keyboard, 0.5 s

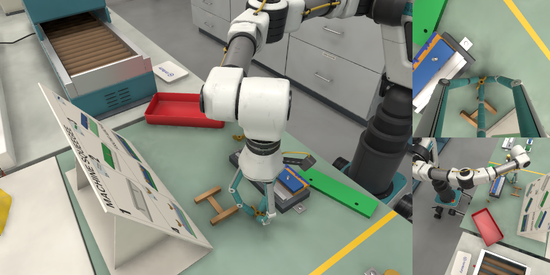R 74 564 389, 0 100 0, -68 0 -73, 12, tips 0 -12 199, 11 8 199, -10 6 199. Camera 1427, -5 66 75, 100 7 0

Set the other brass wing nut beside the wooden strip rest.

> f1 z9 thumb 0 -5 0 index 4 2 0 middle -5 2 0
